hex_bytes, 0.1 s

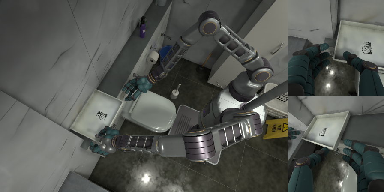R -62 1307 564, -73 62 -29, -1 41 91, 56, tips 0 -43 232, 37 41 235, 0 41 235, -37 41 235. L -254 1285 197, -62 77 16, 24 -1 97, 55, tips 0 43 232, 37 -40 234, 0 -40 234, -37 -40 234. Camera 2305, 5 92 39, 100 -5 0

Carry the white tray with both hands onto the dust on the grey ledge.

7FB803837800800800C1A80083C8008007B17FF8007B17FF8007B17FF7FB800836800800800C0A8007C38058008397FF8008397FF8008397FF
